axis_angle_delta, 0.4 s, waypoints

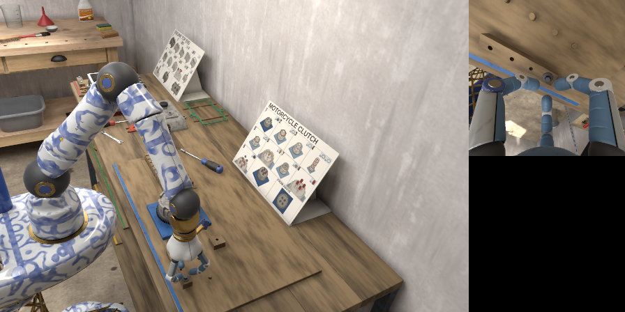R 300 -310 59, -1 0 -100, -11 -99 0, 26, tips 0 -21 133, 18 11 133, -18 10 133. Base. Camera -36 -923 919, 51 66 -56, 82 -57 7

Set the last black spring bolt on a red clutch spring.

position: 0.4 0.0 -2.3; rotation: -0.41 -0.61 -0.68 0.3; gripper: 2.7; index: 0.0 0.0 0.0; middle: 0.0 0.0 0.0
base: 0.0 0.0 0.0
